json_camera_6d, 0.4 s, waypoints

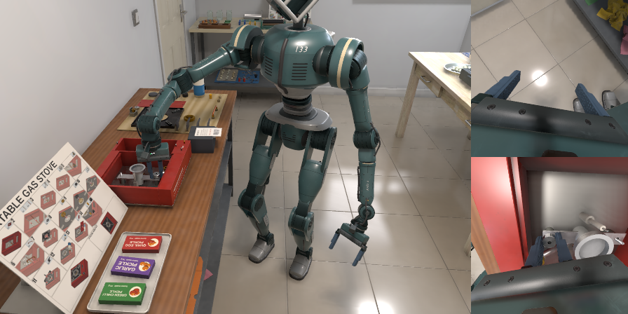R -294 64 1328, 0 84 54, -99 10 -14, 24. L 452 410 1503, -41 90 16, -60 -40 69, 110. Base. Camera 1618, -1 -85 -53
{"right": {"position": [-0.294, 0.064, 1.328], "rotation": [0.172, 0.530, -0.830, -0.985, 0.095, -0.143], "gripper": 0.024}, "left": {"position": [0.452, 0.410, 1.503], "rotation": [-0.685, -0.182, -0.706, -0.604, -0.400, 0.690], "gripper": 0.110}, "base": [0.000, 0.000, 0.000]}

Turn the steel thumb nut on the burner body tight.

{"right": {"position": [-0.294, 0.064, 1.328], "rotation": [0.169, 0.523, -0.836, -0.986, 0.086, -0.145], "gripper": 0.039}, "left": {"position": [0.452, 0.410, 1.503], "rotation": [-0.685, -0.182, -0.706, -0.604, -0.400, 0.689], "gripper": 0.110}, "base": [0.000, 0.000, 0.000]}
